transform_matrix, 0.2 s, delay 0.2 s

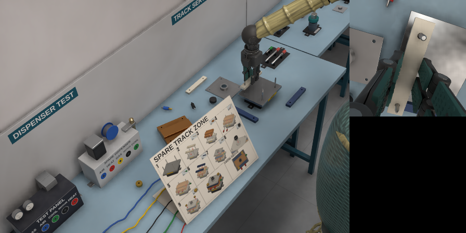R 748 -178 106, -1 0 -100, -98 -18 1, 23. Base. Camera -333 953 1440, 60 -38 -70, -62 -78 -11
matrix: 0.182 -0.983 -0.007 0.748 -0.983 -0.182 -0.002 -0.178 0.001 0.007 -1.000 0.106; gripper: 0.023
base: 0.000 0.000 0.000

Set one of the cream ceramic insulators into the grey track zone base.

matrix: 0.183 -0.983 -0.007 0.748 -0.983 -0.183 -0.001 -0.178 0.000 0.007 -1.000 0.095; gripper: 0.000
